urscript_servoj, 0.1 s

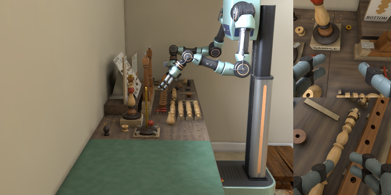R joints 8 25 85 55 -93 -30, 461 -289 134, 1 50 -86, 87 43 26, 24, tips 0 -21 145, 12 20 147, -12 19 146. L joints -3 10 113 9 -69 92, 542 265 209, 64 -1 -77, -3 -100 0, 51, tips 0 35 145, 12 -34 147, -12 -34 147. Torso joints 822. Base. Camera 525 2250 681, 5 -96 -26, -100 -5 -1
servoj([0.1388, 0.4446, 1.4877, 0.9633, -1.6303, -0.5250]) # right
rq_move(207) # right
set_thumb([0.000, -0.021, 0.145]) # right
set_index([0.012, 0.020, 0.147]) # right
set_middle([-0.012, 0.019, 0.146]) # right
servoj([-0.0551, 0.1662, 1.9672, 0.1505, -1.2103, 1.6111]) # left
rq_move(151) # left
set_thumb([0.000, 0.035, 0.145]) # left
set_index([0.012, -0.034, 0.147]) # left
set_middle([-0.012, -0.034, 0.147]) # left
set_torso([0.822])
set_base([0.000, 0.000, 0.0000])

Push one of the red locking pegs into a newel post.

servoj([0.1357, 0.4448, 1.4936, 0.9623, -1.6305, -0.5223]) # right
rq_move(206) # right
set_index([0.012, 0.020, 0.146]) # right
set_middle([-0.012, 0.020, 0.147]) # right
servoj([-0.0570, 0.1702, 1.9701, 0.1548, -1.2100, 1.6125]) # left
rq_move(150) # left
set_index([0.012, -0.034, 0.146]) # left
set_base([-0.002, 0.044, 0.0482])
